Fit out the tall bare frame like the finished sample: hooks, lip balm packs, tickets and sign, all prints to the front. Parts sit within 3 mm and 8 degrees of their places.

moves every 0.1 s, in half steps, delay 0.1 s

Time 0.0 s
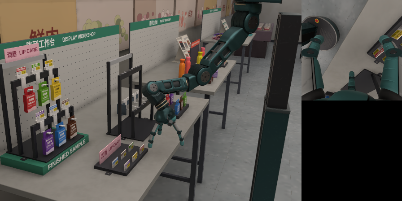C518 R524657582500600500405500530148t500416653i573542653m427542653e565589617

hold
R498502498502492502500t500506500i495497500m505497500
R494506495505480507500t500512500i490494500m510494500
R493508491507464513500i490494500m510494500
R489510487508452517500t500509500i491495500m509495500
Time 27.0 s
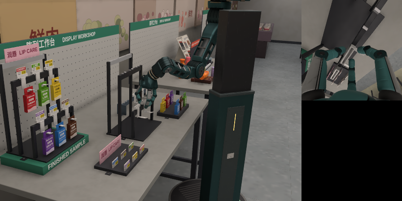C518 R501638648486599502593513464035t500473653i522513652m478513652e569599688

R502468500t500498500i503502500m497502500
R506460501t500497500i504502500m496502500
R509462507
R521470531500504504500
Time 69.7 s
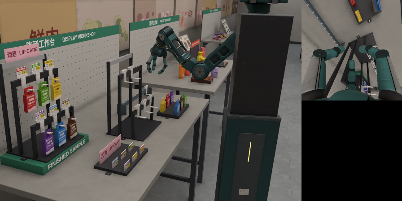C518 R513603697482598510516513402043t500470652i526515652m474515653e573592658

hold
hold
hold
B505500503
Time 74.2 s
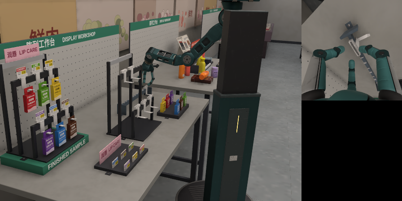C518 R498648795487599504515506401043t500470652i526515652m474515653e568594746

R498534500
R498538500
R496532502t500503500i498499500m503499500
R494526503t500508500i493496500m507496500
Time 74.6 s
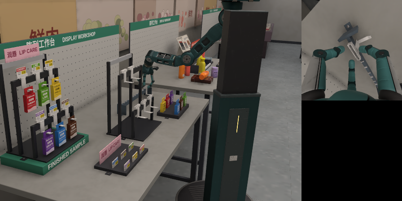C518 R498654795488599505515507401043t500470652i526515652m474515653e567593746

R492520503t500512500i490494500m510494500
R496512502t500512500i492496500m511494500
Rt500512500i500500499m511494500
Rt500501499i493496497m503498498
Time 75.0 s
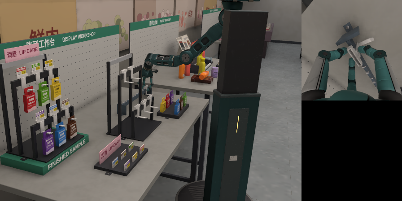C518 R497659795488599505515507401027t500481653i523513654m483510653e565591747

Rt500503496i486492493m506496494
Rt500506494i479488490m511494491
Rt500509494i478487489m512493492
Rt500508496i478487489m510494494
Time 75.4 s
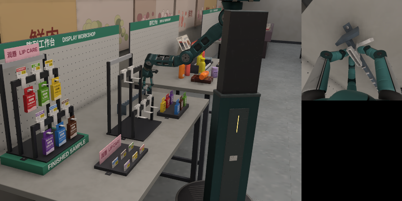C518 R497659795488599505515507401015t500487649i522512652m491505648e565592746

R494494503t500505498m509495495
R496484502
R500474498
R509466495
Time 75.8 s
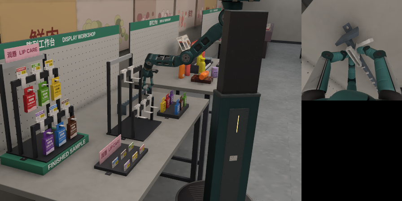C518 R497658795488599505515507401012t500490648i521512652m492504648e566592746

R515462492
R520456484
R517446474502498500500t500500501i485491493m503498498
R507430458502496500500t500501500i484491493m504498498
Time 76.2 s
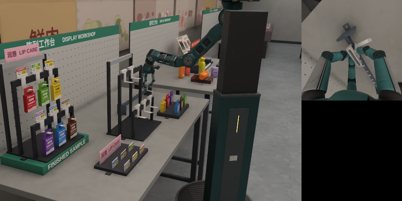C518 R500650793487599505515507401011t500490648i520512652m492504648e570596744

R496416447502494500500t500502499i482490491m506497497
R488412442502492500500t500504497i480488489m508495495
R488412444502490498500t500505497i479488489m509495495
R488412444502492498500
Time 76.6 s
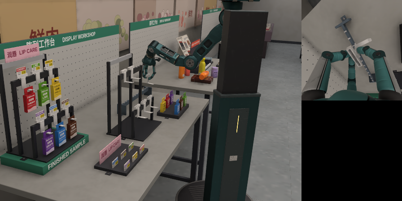C518 R500633783486599507519510402011t500490648i520512653m492505648e570598739

R488416446502492500500t500504498
R491432459
R493454471500496500500
R496476485t500502500i482490491m506497497
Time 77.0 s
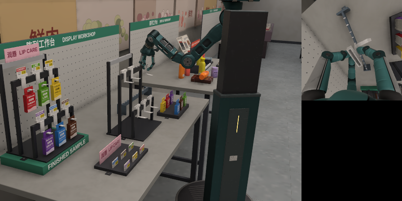C518 R498615771485599508525512404011t500491648i520512653m492504648e565595735

Rt500499501i485491493m503498499
Rm503498498
hold
hold
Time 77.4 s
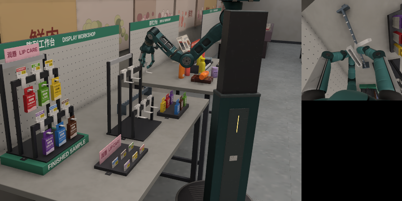C518 R497612770485599508526512404012t500490649i521512653m492505648e564594735

Rt500501499
B497500500
B489500500
B477500499
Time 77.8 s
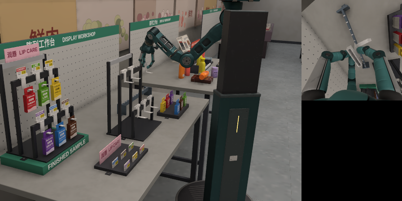C518 R497612769485599508526511404012t500490648i521512653m492505648e564594734

B466500498
R503496488 B456500497
B448500497
B441500497
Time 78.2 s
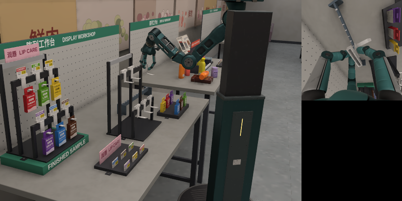C518 R500612756485599508526511404012t500490648i520512653m492505648e566594721

B437500497
B436500497
B437500498
B439500498
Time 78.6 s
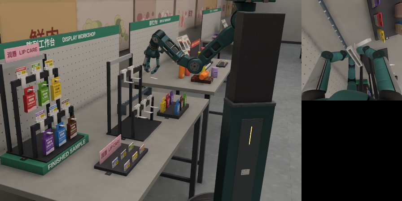C518 R505612730485599508525511404012t500490648i521512653m492505648e572594695

B444500498
B452500498
B461500499
B471500499
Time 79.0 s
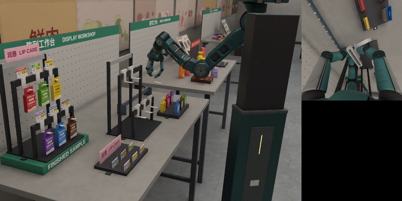C518 R510612705485599509525512404012t500490648i521512653m492505648e576594671

B482500499
hold
hold
hold
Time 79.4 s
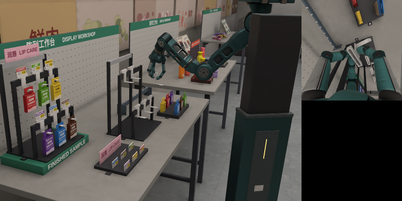C518 R512612697485599509524512404012t500490648i520512653m492505648e578594662

hold
hold
hold
hold
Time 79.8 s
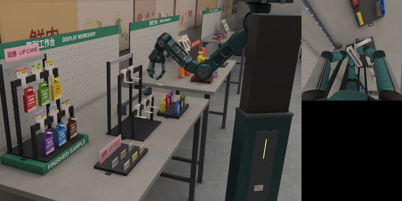C518 R512612699486599508524511404012t500490648i520512653m492505648e578594662

hold
hold
R495480489500498500500
R491456473
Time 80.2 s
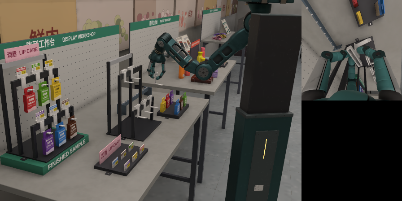C518 R512612698486599508524512404012t500490648i520512653m492505648e578594662

R481434458502498498500
R471422450
R462418449500502496500
R453424450499504494500
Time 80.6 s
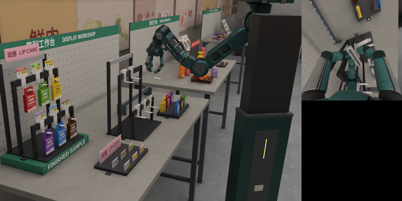C518 R508599690486599509526512404012t500490648i520512653m492505648e570587659

R437444451493508491500
R429466454489512491500
R440488463489512493500i484491492m504497498
R459504475491512495500t500503499i482490491m506496497
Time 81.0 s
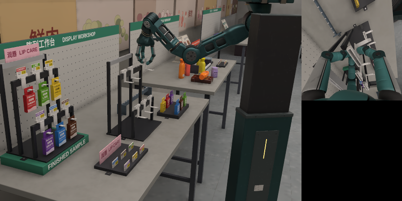C518 R495587679493600505520507402012t500490648i520512653m492505648e556569654

R481506488t500504498i480488489m508495495
R496502498498502500500t500503499i482490491m506496497
Rt500501500i484491492m504498498
Rt500500501m503498498
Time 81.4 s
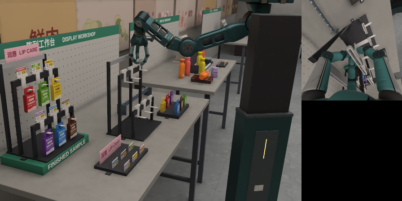C518 R489587676496600501515502401011t500490648i520512653m492505648e552562653

hold
Rt500501499
R494504503502500500500
R485510506504500498500
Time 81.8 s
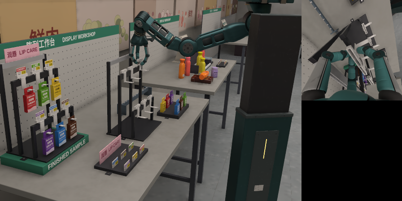C518 R489587676496600501515502401012t500490649i520512653m492505648e552562653

R483516506504500498500i485491493
R489522505504500500500
R496524502
R500522500
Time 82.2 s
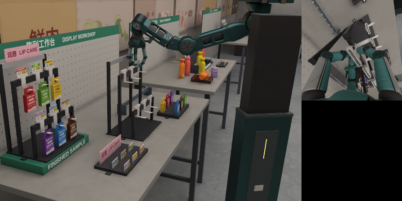C518 R487591677497600504515504401012t500490648i521512653m492505648e552560653

R500516500
hold
hold
hold
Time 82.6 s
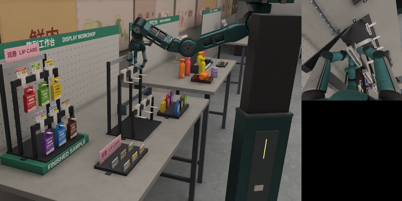C518 R487594677496600504515505401012t500490648i521512653m492505648e553562653

Rt500501500i492495497m502499499
Rt500501500i499500500m501500500
Rt500499500i501500500m499501500
Rt500498500i501501500m498501500
Rt500497500i501501499m498501500
Rt500496500i502501499m497502500
Rt500491502i504502499m490506502
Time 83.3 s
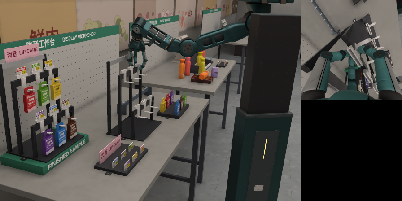C518 R487594677496600504515505401016t500488648i523513653m490506648e553562653

Rt500489503i503502500m488507504
Rt500490503i500500499
Rt500493502i498499500
hold
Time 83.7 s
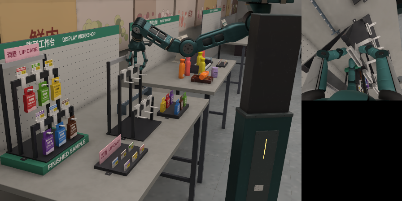C518 R487594677496600504515505401034t500477651i526515653m480512651e553562653

Rt500498501i498499500m499501501
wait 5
R502500500
hold
hold
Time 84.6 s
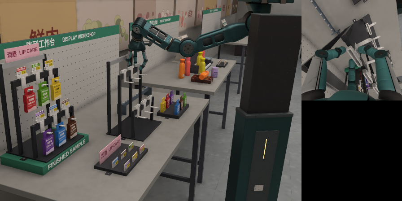C518 R487594677496600504515505401036t500473652i523513652m477513652e553562653

hold
R502484500
R502468500t500497500i502501500m497502500
R504458498t500491500i507504500m492504500
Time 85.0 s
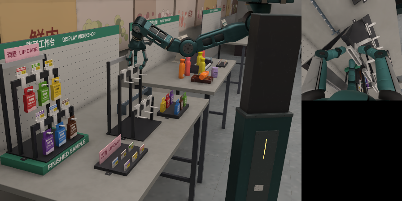C518 R487592677496600504515505401036t500473652i523514652m477513652e553562653

R510456499502498502500t500486500i512507500m488507500
R524460503503492510500t500486500i512507500m488507500
R542472507506488519500t500491500i509505500
R563492513507486525500
